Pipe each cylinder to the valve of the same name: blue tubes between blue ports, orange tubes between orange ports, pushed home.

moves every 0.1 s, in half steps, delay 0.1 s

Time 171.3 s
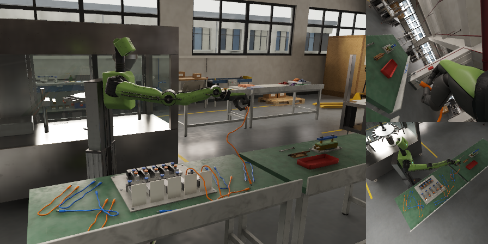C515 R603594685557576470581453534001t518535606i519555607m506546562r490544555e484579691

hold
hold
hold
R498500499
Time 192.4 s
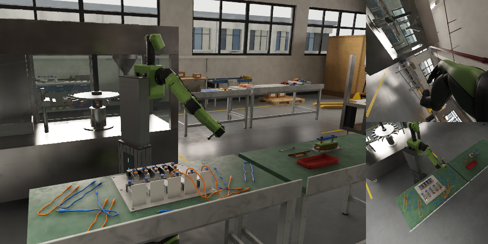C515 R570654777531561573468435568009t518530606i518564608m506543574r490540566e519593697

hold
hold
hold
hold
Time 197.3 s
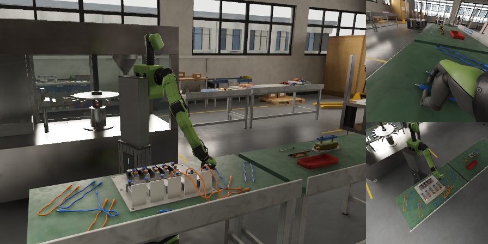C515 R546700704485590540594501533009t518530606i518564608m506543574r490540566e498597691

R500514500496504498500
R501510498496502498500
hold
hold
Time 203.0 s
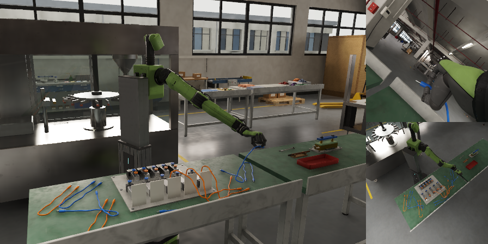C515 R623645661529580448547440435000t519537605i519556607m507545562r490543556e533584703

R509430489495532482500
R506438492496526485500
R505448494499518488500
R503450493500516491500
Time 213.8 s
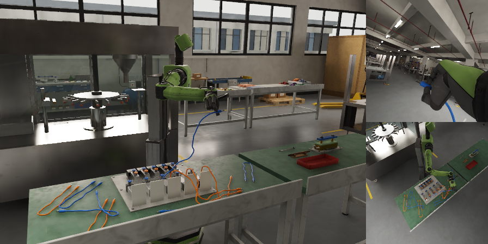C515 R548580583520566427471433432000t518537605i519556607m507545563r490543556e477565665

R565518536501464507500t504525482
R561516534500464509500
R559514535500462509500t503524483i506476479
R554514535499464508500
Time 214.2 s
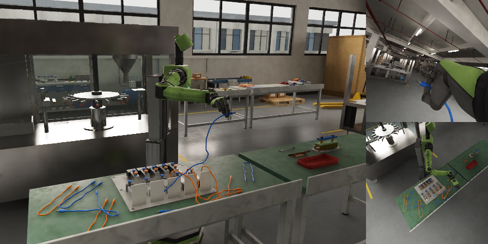C515 R562584591535567435495432427000t518537605i519556607m507545563r490543556e476563665

R551512538498464510500t502521487i505478483m500500499r500500499
R548512539497464512500t502517490i505481486
R546510540497464512500i504482486
R544510539497464512500t502519488i505480484
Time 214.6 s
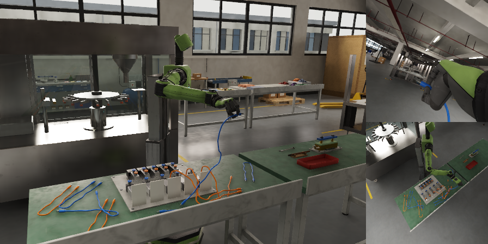C515 R574587600546570445521431430000t518537606i519556608m507545562r490543555e476560664

R539508539495464511500t503522485i506478481m500500501r500500501
R535508540494466513500t502519488i505480484
R532506541492466512500
R531504542492466512500t501516491i504482487
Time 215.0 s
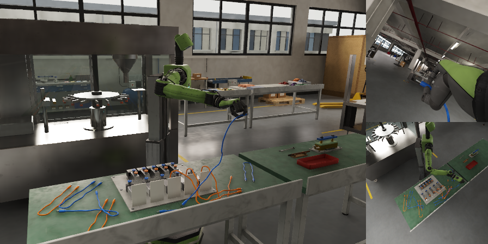C515 R582588607552572454541432440000t519537605i519556607m507545562r490543555e476560664

R529502543492466512500t500512494i503486490m500500499r500500499
R526502545492466514500t500511495i503487491
R522500543490466513500
R518500543488466512500r500500501
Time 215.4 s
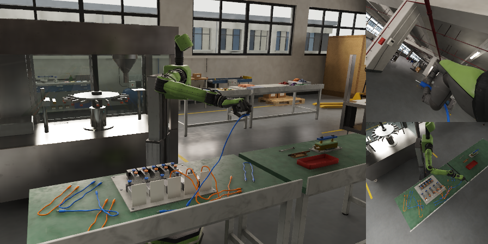C515 R588589617555575464561434457000t518536606i519556608m507545562r490543555e477555664

R515500544489466510500
R514500543489466510500
R514498543489466510500
R511496544487466510500
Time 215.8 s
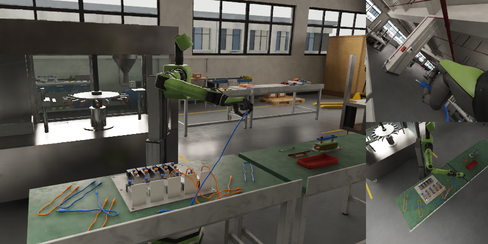C515 R592590627557577471575437481000t518536606i519556608m507545562r490543556e478551664

R509496543485466509500
R505494544485468509500
R502496540486470507500
R501498527491480505500
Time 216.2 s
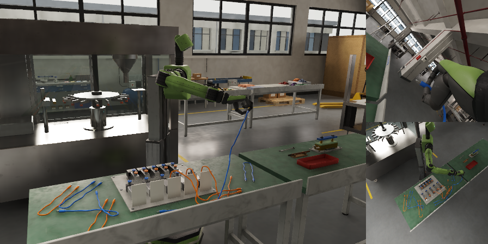C515 R594589638558578478581443511000t518536606i519556608m507545562r490543556e479546664

hold
hold
hold
hold
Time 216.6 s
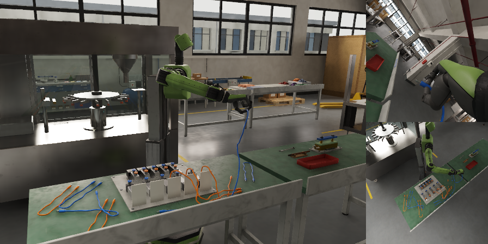C515 R594589640558579480581444517000t518536606i519556608m507545562r490543556e480545664

hold
hold
R501496518492486503500
R501494538487472505500
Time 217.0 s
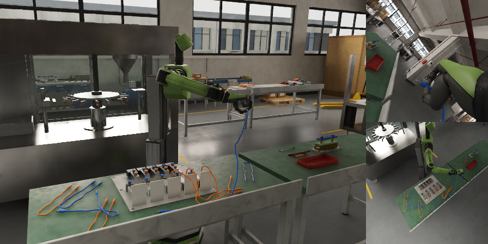C515 R594589640558579480581445518000t518536606i519556608m507545562r490543556e480544664

R498492543484466506500
R496492544483466503500
R494492543483466503500
R494492543483466503500
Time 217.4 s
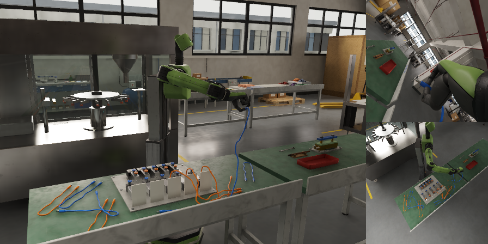C515 R594587649560579484576450541000t518536606i519556608m507545562r490543556e481541664

R492490542484466502500
R490490542485466500500
R488490541485466500500
R487490540485466500500
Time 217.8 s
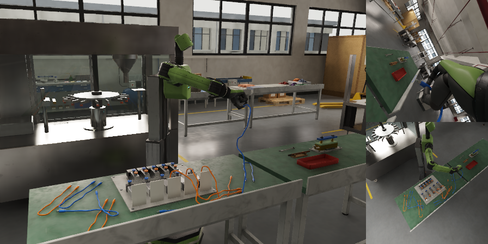C515 R593585658562578490563458565000t518536606i519556608m507545562r490543556e483537665

R487490540485466500500
R486488542485466500500
R484488541486466498500
R482488540486466496500
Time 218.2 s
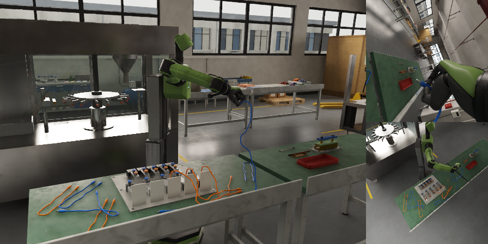C515 R590583667564577497543467584000t518536606i519556608m507545562r490543556e485532666

R480490539486464496500
R480488539487464494500
R478488539489466495500
R478488539489466495500
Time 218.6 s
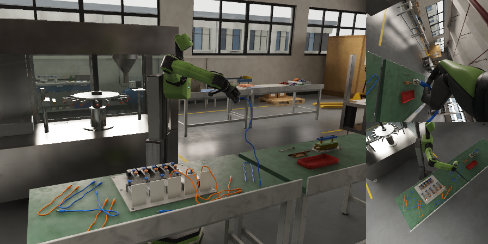C515 R586581676566575507518475595000t518536606i519556608m507545562r490543556e487528667

R478488539490464493500
R477488538490464493500
R475486537491464491500
R475486537492464492500
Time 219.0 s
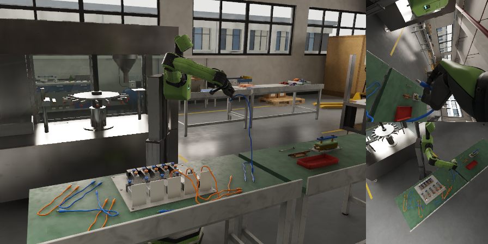C515 R581578685566573518491483598000t518536606i519556608m507545562r490543556e488524669

R473488536492464492500
R473488536493464490500e510474507
R473492536495466491500
R473496536497466492500
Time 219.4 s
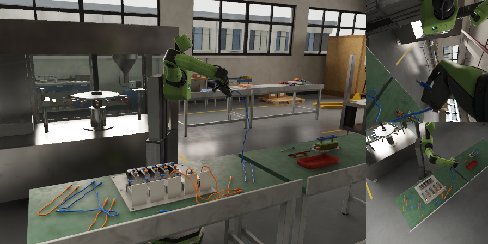C515 R575575695563570534461492592000t518536606i519556608m507545562r490543556e491518671

R476504535497468492500
R479512532497470492500
R482520531499474493500
R484526530501478494500
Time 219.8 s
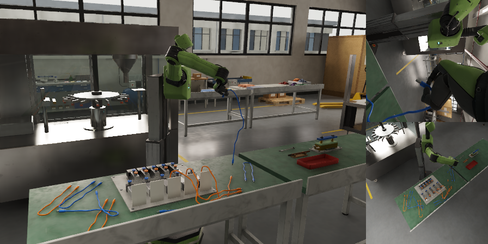C515 R569576703558567546440497580000t518536606i519556608m507545562r490543556e494515673

R487532529502482495500
R489536526502486496500
R489538524502488496500
R492538523502490496500
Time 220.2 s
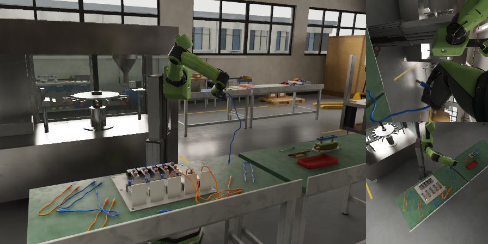C515 R567583708555564554431498572000t518536606i519556608m507545562r490543556e497515673

R494538519
R494540517501498498500
R496538514
R498534510498502499500
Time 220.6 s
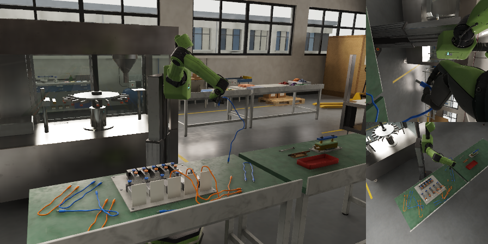C515 R565592713554563557428500569000t518536606i519556608m507545562r490543556e502518672

R499528506
R498522504499502502500
R498512504
R500506504
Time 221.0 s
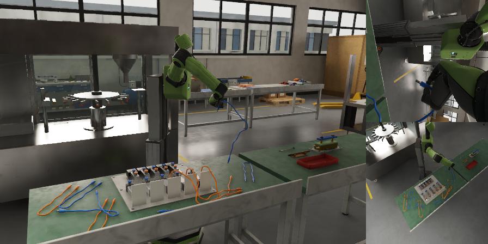C515 R564598714554563556428500570000t518536606i519556608m507545562r490543556e503520671

R501504503e498500499
R500500500e504492495
Rt502512494m500500501e503492497
R502502501500500500500
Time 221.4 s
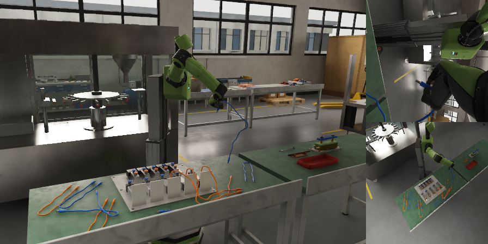C515 R564599715554563555429500570000t518536606i519556608m507545562r490543556e503520671

hold
R500498500
hold
hold
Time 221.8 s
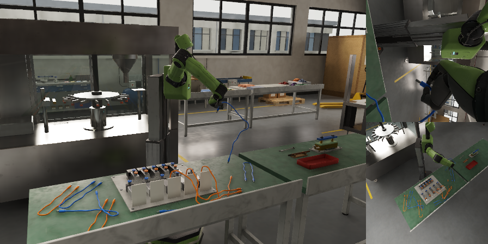C515 R564599714554563555429500570000t519536606i519556607m507545563r490543556e503520671

hold
hold
hold
hold
hold
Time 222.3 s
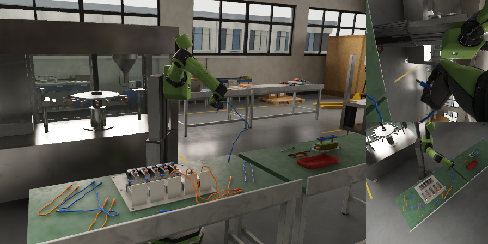C515 R564599714554563555429500570000t519536606i519556607m507545563r490543556e503520671

hold
R494518493502504505500
R488538482505510513500
R481558470508514521500
R472570459510518526500
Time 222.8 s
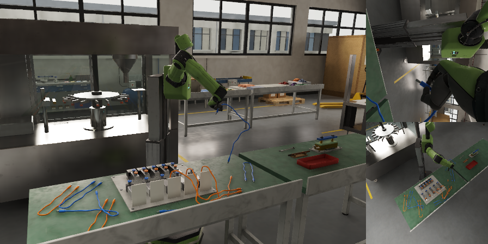C515 R563603713553565555431495572000t519536606i519556607m507545563r490543556e504523670

R463578455511522525500t500514493i503486490
R457578454512524518500t501517491i504484488
R451574454512526512500t502519488i505481485
R444572453512528508500t502522486i505479483
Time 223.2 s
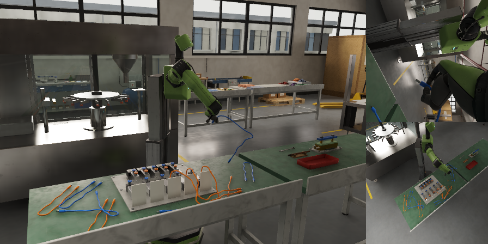C515 R554622702550568553448475582000t519536606i519556608m507545563r490543556e498540664

R440570453513530501500t503524484i506477480
R439568455511532496500t503526482i507475478
R441564456506532492500
R440562458503532488500
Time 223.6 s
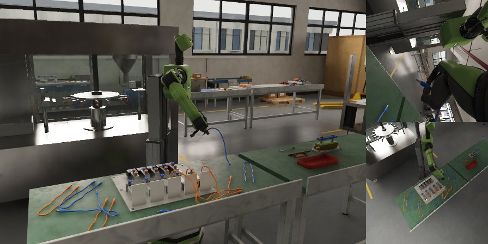C515 R543635692561564547466468588000t519537606i519556607m507545563r490543556e485552663

R438560462499532487500
R438560463497534488500
R439558466492534488500
R440556467490532489500
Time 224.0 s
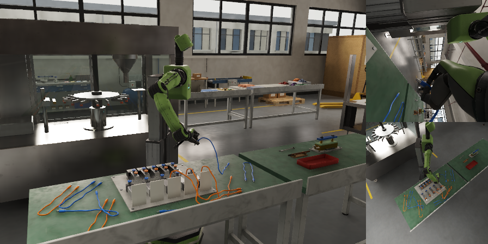C515 R528649682578556527489470595000t519537606i519556607m507545563r490543556e462569669

R446552469487530490500
R456550472483530488500
R470546474482528486500
R485540474481526483500
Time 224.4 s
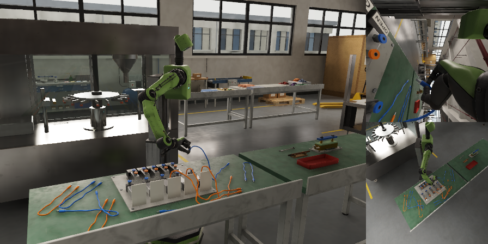C515 R518659675586551506506479598000t519537606i519556607m507545563r490543556e452577676

R501536472479526484500
R515532472479524484500t502523485i506477480
R524530476482522486500t503525482i507475477
R527528479485518489500t502524484i506476479
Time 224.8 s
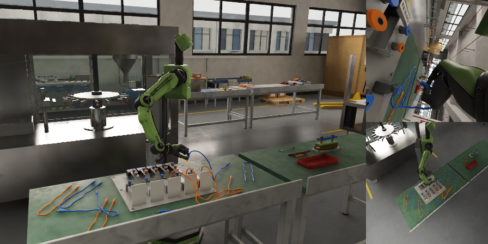C515 R518667667590537479525493597000t519537606i519556607m507545563r490543556e446590686

R523520484488514492500t501520487i505479482m500500499r500501499
R516514489492510494500t500516491i504482486m500501498r500501498
R509508495497506497500t500512494i503485489
Rt500510495i503486490
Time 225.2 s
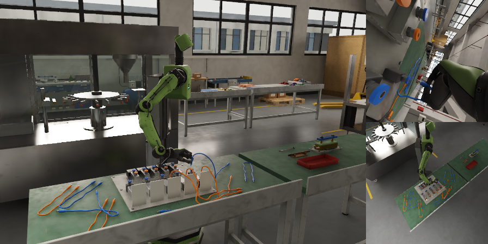C515 R522671664590530468534499594000t519537606i519556608m507546561r490544555e446596689

Rm500499501r500500501
hold
hold
hold
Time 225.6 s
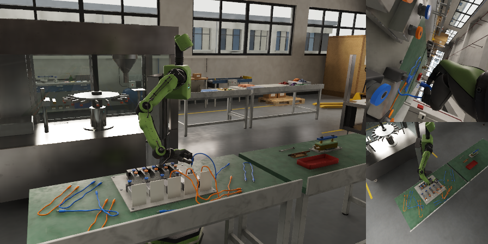C515 R522671664590530467535499594000t518536606i519556607m507545562r490544555e446596689

hold
hold
hold
R500502500496502494500
R500506500494504489500
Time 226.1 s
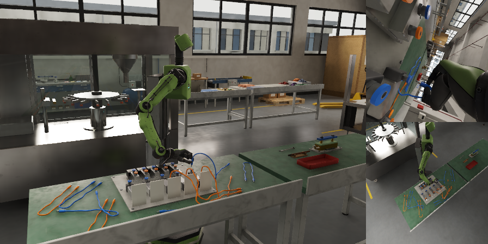C515 R522671664590528467535499594000t518536606i519556607m507545562r490544555e446597690

R499510502492506488500
R501510503492506488500
R499510502495506491500
R500510500497506497500
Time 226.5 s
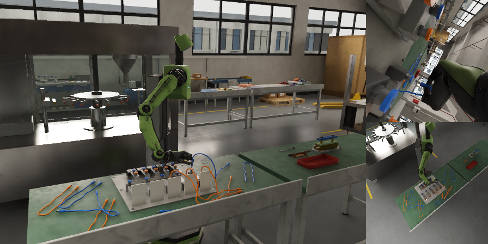C515 R522673664590519461539500592000t518536606i519556607m507545562r490544555e446603694

R500512500500506500500
R502512501500506500500
R502510501500506500500
R500510500500506500500
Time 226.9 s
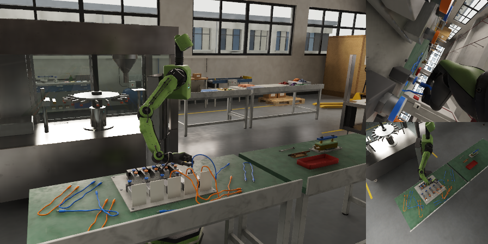C515 R522676663589518458543500590000t518536606i519556607m507545562r490544555e447605696

R500512500
R498512499499506502500t503515493i504484488m500500501r500499500
R499514497t504519490i505481485
R499508497500504500500t504522487i505479482
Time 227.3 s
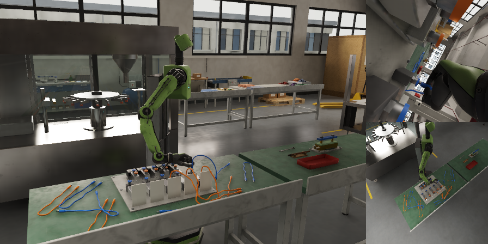C515 R522677664587519455546501589000t517536606i519556607m507545562r490543555e447606697

Rt505524485i506477480
Rt506526482i507475477
hold
hold
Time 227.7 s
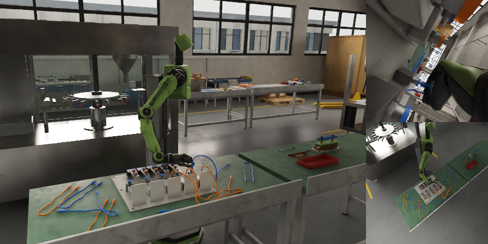C515 R522678663587518454546501589000t517537605i519556607m507545563r490543555e447607698

R496506498t506526483
R495508496
R494512495500504500500
R494512495
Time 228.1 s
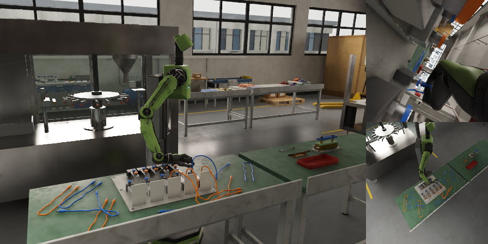C515 R522678663587518454547501588000t516537605i519557608m507545563r490543555e447607698

R494510495
R494510495501502503500t506525480i507475479
hold
R494508495
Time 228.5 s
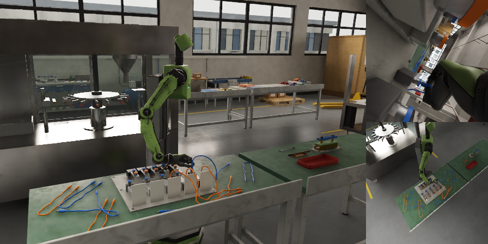C515 R522678663586518453548500588000t515538605i518557608m507545563r490543555e448608698

hold
hold
R495504496503502497500
R495500496507502494500
R496498498506500496500
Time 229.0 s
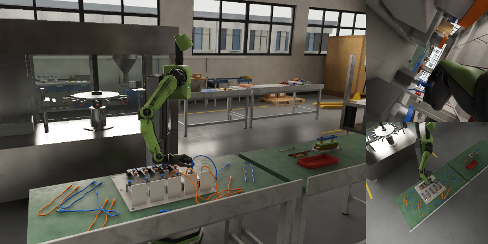C515 R522678663587518453548498588000t516539605i518558608m507545563r490543555e448609698

R498498499
R500498500
R500496500498500499500
hold
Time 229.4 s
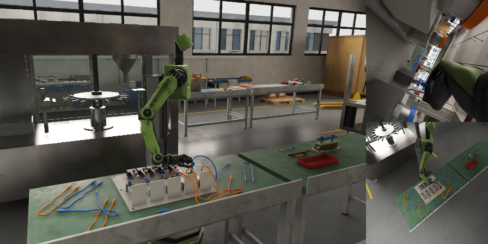C515 R522678663587518454547496588000t517538605i518557608m507545563r490543555e448609698

Rt504523482i506475480
Rt503520486i505478484m500501499r500501499
Rt502516489i504481487m500501498r500501498
R499498502500500500500t502512492i503485491
Rt502511493i503487492r499500500
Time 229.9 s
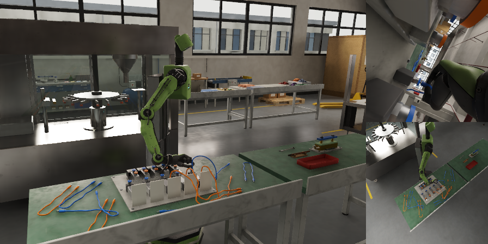C515 R522678663587517454547496588000t517538605i519557608m507546562r490544554e448609698

R500500500t502514491i503484490m500499501
Rt502512493i503487492r500500501
hold
Rt501509495i502490494
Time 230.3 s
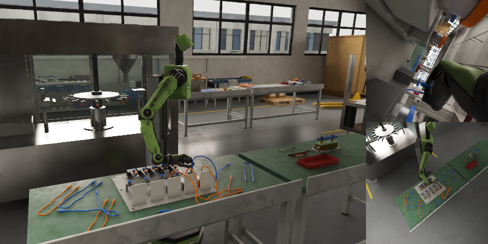C515 R522678663587517454547496588000t517537605i518557608m507545562r490544555e448609698

Rt501503498i501496498
Rt500499500i500501500r499500500
Rt500498500i500502500
Rt500497500i500503500
Rt500496501i499503500
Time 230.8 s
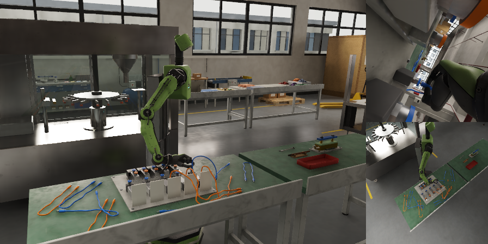C515 R522678663587517454547496588002t517535605i518559608m507545562r489544555e448609698

Rt500497500i499504499
Rt500499500i499502500m500500502r501499502
Ri500501500m500499506r501499505
R500496500500498504500t501500501r501499505
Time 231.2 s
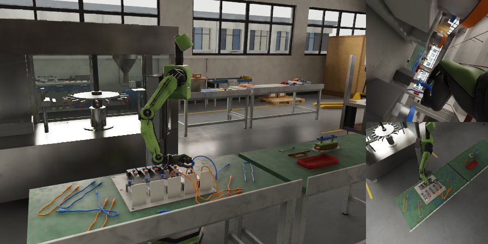C515 R522678663587517454547496588007t517532605i518563608m507545563r489543556e448609698

R500492500502494510500t501499501m500500506r500499505
R499490502501494512500m500500506r500499505
R499490502501494512500m500500505r500499505
R498490499501494512500m499499504r500499504
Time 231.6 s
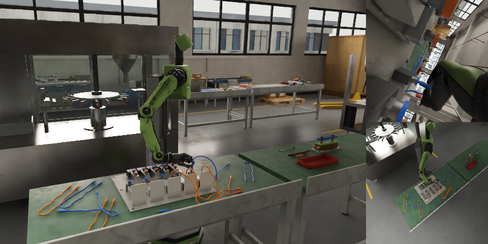C515 R522676663587524458544498590007t518531606i518563608m507544571r490542563e446603695

R500490500500494509500r500499502
R499494502501496507500m500500501
hold
R500500500500500500500
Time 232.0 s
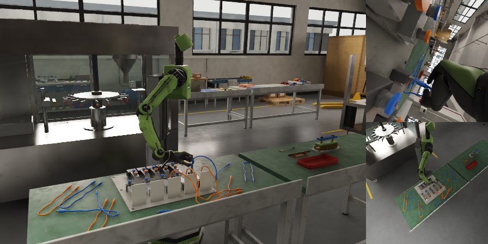C515 R522675663587529461541500591007t518531606i518563608m506543574r490541566e446600692

R502500501
hold
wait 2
R501500503
hold
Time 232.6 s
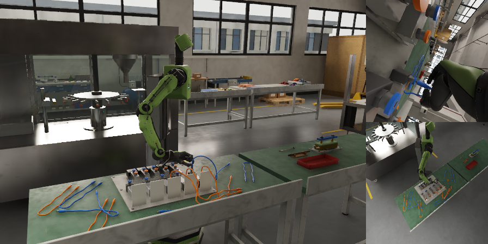C515 R522675663587529461541500591007t518531606i518563608m506543574r490540566e445600692

hold
hold
R501500498t500505500i501495500
R503500499
Ri500495500
